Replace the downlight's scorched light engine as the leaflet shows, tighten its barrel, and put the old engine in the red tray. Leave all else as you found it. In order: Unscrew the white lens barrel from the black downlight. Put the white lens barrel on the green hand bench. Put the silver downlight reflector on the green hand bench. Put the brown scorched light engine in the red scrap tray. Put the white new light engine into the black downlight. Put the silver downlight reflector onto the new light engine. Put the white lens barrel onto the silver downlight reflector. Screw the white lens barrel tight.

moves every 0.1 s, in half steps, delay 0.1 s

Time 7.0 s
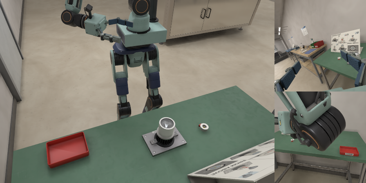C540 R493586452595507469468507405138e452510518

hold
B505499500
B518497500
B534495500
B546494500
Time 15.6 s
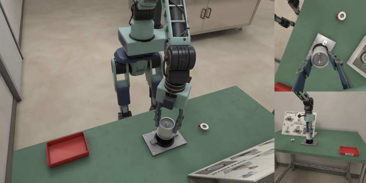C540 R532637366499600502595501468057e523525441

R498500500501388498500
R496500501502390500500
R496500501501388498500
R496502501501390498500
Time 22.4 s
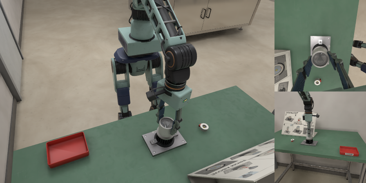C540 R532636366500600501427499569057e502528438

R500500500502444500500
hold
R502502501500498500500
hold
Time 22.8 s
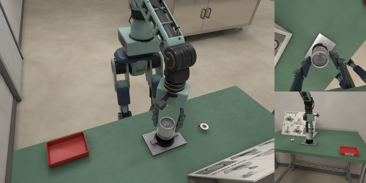C540 R532636366500600502405499531070e499530437

hold
hold
R502500500500546500500
R502500500500592500500
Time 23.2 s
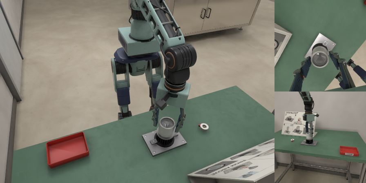C540 R532636366500600502406499534070e499530437

R500498500500610502500
R498498500500610502500
R500498498499612502500
R500500500499610502500
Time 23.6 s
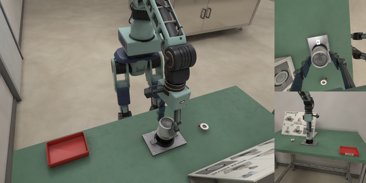C540 R532636366500600502461498592070e504527439

R500500500500610502500
R500500500500610500500
R502500500500610500500
R500500500500610502500
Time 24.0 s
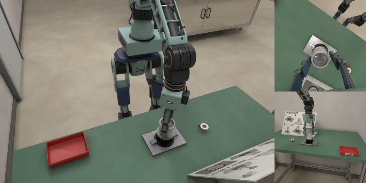C540 R532636366500600502542498591070e511525440

R500500500500612502500
R500500500500612502500
R500500500499610502500
R500500500499610502500
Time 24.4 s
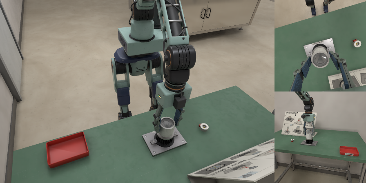C540 R532636366500600502598500520070e520525441

R500500500500610500500
R500500500500610500500
R500500500500610500500
R500500500500610502500
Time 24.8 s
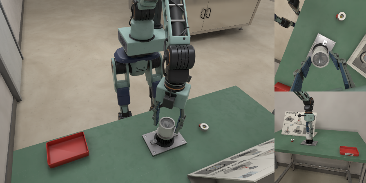C540 R532636366500600502587501450070e524525442

R498500500500612502500
R500502500500610502500
R500502500498610500500
R502500500498610500500
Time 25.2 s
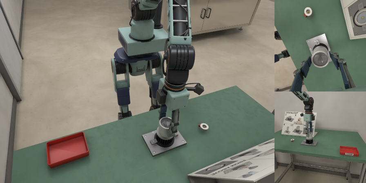C540 R531636366500600502522502402070e531526443

R500500500500602502500
R500500500500588502475
R500500500500556500500
R500500502500516500500
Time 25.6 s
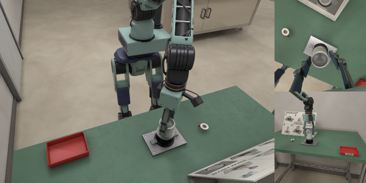C540 R531636366500600502453501412066e537527443

R498500500500460500500
R500502500500412500500
R500502500500392500500
R500502500500388500500
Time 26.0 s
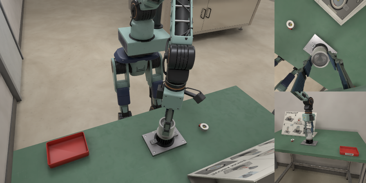C540 R531636366500600502490502401058e535527443

R498502500500390498500
R498500500501390498500
R500500500501390498500
R500500500502390500500
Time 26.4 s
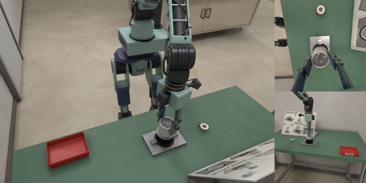C540 R532636366500600502567501426058e529525443

R500500500500388500500
R498500500500390498500
R498500500501390498500
R500500500501390498500
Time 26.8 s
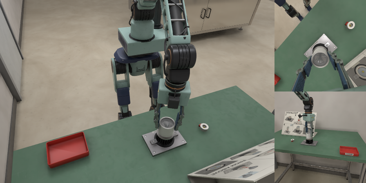C540 R532636366499600501600501500058e522524442

R500500500501390498500
R500500500501390498500
R500500500501392498500
R500500500501392498500
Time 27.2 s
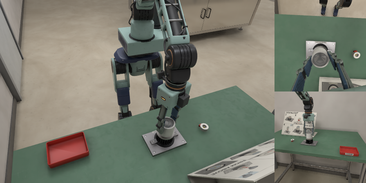C540 R532636366499600501568500573058e516524441

R500500500501390498500
R500500500503388497500
R500500500503390497500
R500502500504390499500e460514489
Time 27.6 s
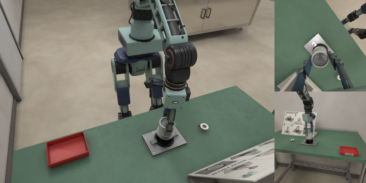C540 R532636366500600501481499598058e508526440

R500502500502390500500
R500502500504390499500
R500502500504394499500
R500502502502406500511
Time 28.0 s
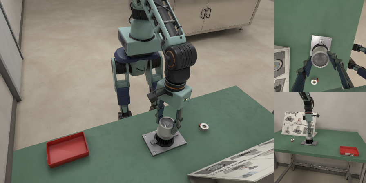C540 R532636366500600502416499553058e500529438

R500502502500444500500
R500500500500480500500
hold
hold
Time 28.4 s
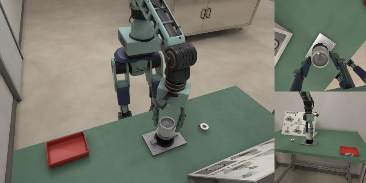C540 R532636366500600501405499530069e499529437

hold
R500500500500548500500
R500500500500594500500
R500500500500608502500
R500500500500610502500
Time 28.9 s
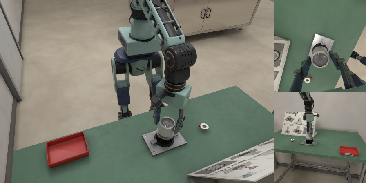C540 R532636366500600502421499561069e501528438

R500500500500610500500
R500500500500612502500
R500500500500610502500
R502498500499610502500
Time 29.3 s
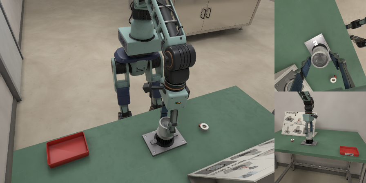C540 R532636366500600502491498600069e508526439

R500498500499612502500
R500500500500612502500
R500502500500610500500
R500500500500608500500
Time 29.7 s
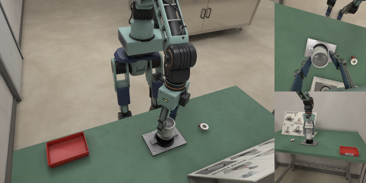C540 R532636366500600502568499573069e515525440

R498498500500608502500
R500500500500610502500
R500502500500610502500
R500500500498612500500
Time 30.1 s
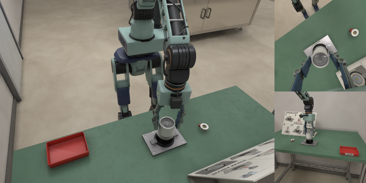C540 R532636366500600502599500490069e523524441

R500500500498612500500
R500500500500610502500
R500502500500610502500
R500500500500610500500
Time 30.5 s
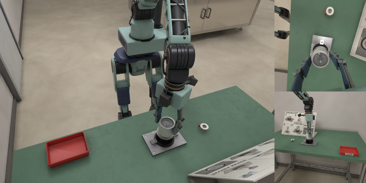C540 R531636366500600502559502419069e529525442

R500500500500610500500
R500500500500608502500
R500500500500600502500
R500500500498588500475
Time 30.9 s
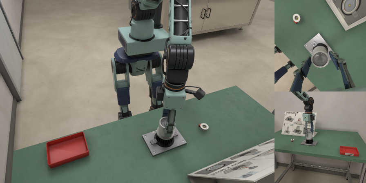C540 R531636366500600502491502400069e534526443

R500500500498556500500
R500500500500516500500
R498500500502460500500
R498500500500414500500
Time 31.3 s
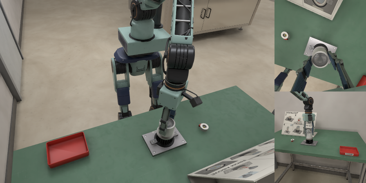C540 R532636366500600501451501413058e537527444

R498500500500392500500
R498500500502390500500
R498500500502388500500
R498500500502390500500
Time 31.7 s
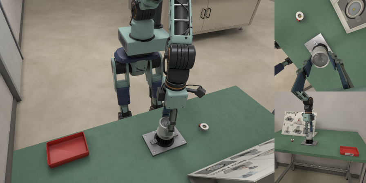C540 R532636366500600501521501402058e532525443

R498500500502390500500
R498500500502388500500
R498500500502388500500
R500500500502390500500
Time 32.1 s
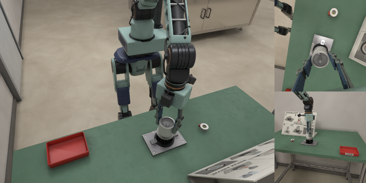C540 R532636366500600501587501450058e525524442

R500498500502392500500
R500498500500390500500
R500498500500388498500
R500498500501390498500
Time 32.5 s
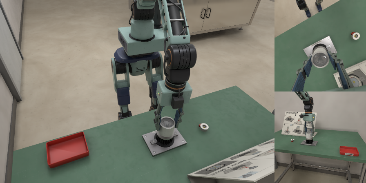C540 R532636366499600502595500530058e519524441

R500498500501390498500
R500498500501390498500
R500498500501390498500
R500498500501390498500
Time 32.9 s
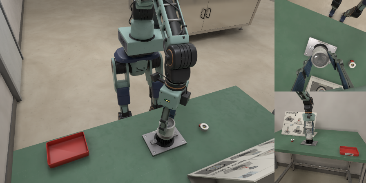C540 R532636366499600501542499591058e513524440

R500498500503390497500
R500498500503390497500
R500498500502390500500
R500498502502390500500e465516492
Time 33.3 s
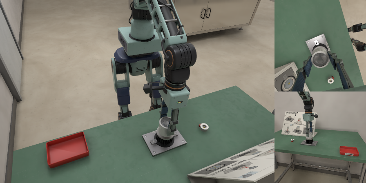C540 R532635366500600501461499592058e506526439

R500498502502394500500
R500498502501408498500
R500498502500444500500
R500496502500480500500
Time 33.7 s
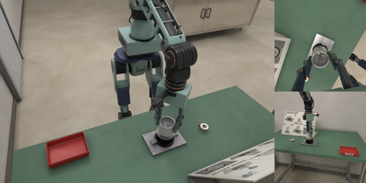C540 R532635366500600502408499539058e499529438

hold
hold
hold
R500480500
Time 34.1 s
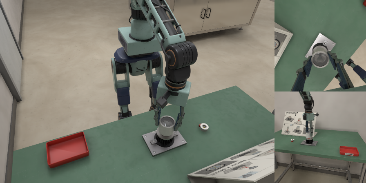C540 R532635366500600502405499531058e499529438

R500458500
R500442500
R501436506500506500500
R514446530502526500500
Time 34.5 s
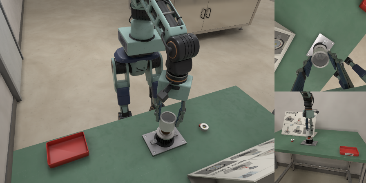C540 R532625366500600501405499532059e499524441

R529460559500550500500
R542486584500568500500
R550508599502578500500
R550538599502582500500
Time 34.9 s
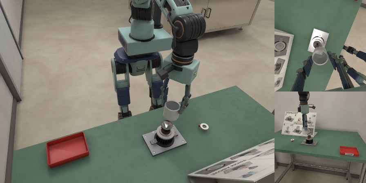C540 R537619377500600501420500561058e502515450

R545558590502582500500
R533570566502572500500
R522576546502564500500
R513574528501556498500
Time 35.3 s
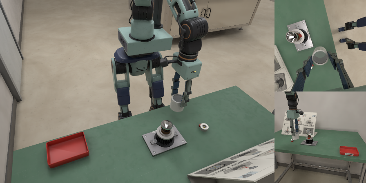C540 R547630396501600501467500595058e510508456

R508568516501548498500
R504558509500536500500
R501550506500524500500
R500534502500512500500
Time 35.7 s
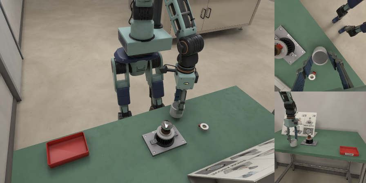C540 R549645400502600501503499600058e516512452

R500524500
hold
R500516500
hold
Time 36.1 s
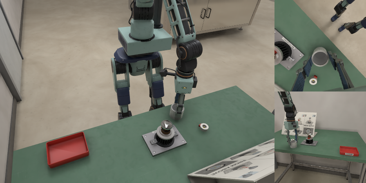C540 R549649401502600501509499600058e517514450

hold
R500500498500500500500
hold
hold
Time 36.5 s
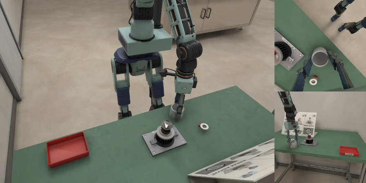C540 R549649401502600501510499600058e517514450

hold
R500500500500500500500
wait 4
R500500500500500500514
hold
hold
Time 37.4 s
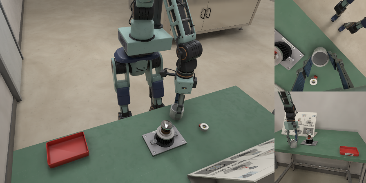C540 R549649401502600501510499600065e517514450

hold
hold
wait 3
R500488500500498500500
R498472500
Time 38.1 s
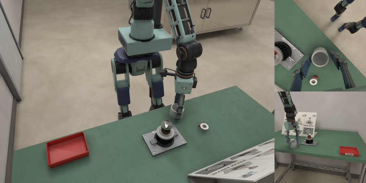C540 R549649401502600501510499600072e517514450

R498450500496512499500
R497436495493530498497
R489428480489550497500
R481428464486566493496
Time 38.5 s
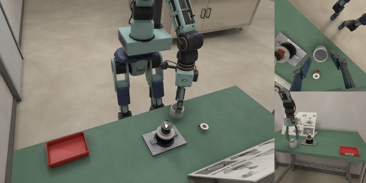C540 R548638400503600497524503597070e516506460

R470438448483574490500
R463450433483576488500
R456466424482576484500
R455480420483574482496
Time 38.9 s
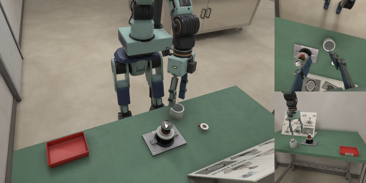C540 R541625387504598482572510569068e516502466

R456496422483570480500
R459508428484566479500
R471520452488548484500
R485522475491528490500
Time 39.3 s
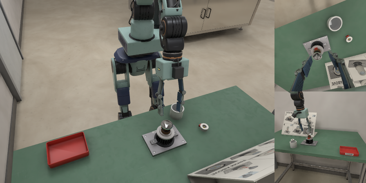C540 R533625373506595469596503528064e516504463

R496516493495512495500
R498506499498504499500
hold
hold
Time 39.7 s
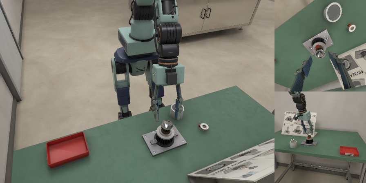C540 R531628370506593465599499515064e517506461

hold
hold
R503514495500500502495
R504528491500500502491
R503536489
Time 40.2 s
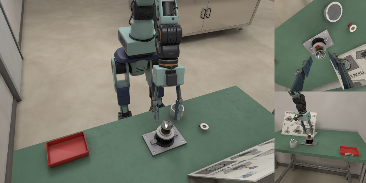C540 R531630369505594465599500515060e517506460

R501530487
R500518494
hold
R500500500
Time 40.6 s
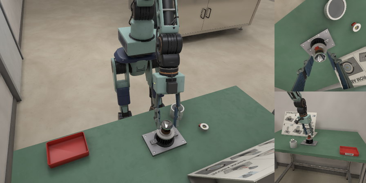C540 R532635367505594465599500515055e518510455

R500500500500500500480
hold
hold
hold
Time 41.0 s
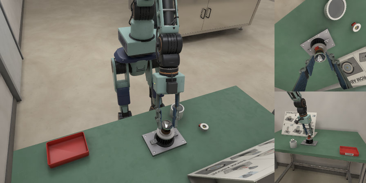C540 R532635367505594465599500515042e519510455

hold
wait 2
R500500500500500500490
hold
hold
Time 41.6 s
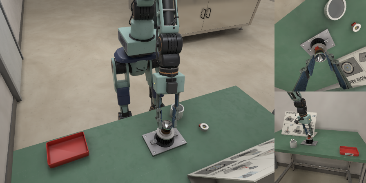C540 R532635367505594465599500515042e519510455

hold
hold
R500484500
R498470499
R482462494500502500500
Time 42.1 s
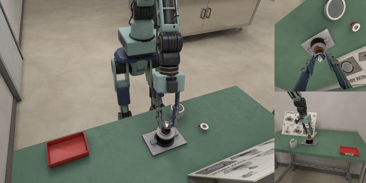C540 R532633367505594465599500515042e518509456

R461464485500506500500
R434476475500510500500
R412492469500512500500
R400516463500514500500
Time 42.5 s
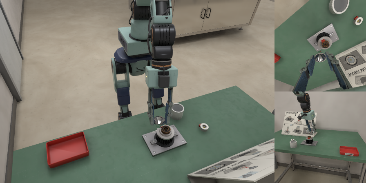C540 R521627364503594465600500509042e515507458

R402536465500516500500
R423554472500514500500
R446564481498512500500
R468566487499510502500
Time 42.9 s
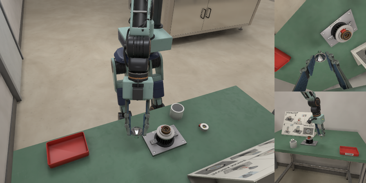C540 R503636357500594466600500499042e507513450

R482560494499508502500
R491550498498506500500
R498536499500504500500
R500520500
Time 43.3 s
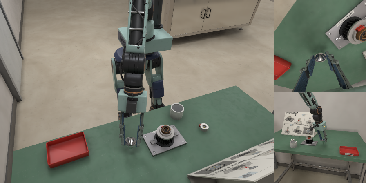C540 R499648356497594465600500493042e506520444

hold
hold
hold
hold
R500504500
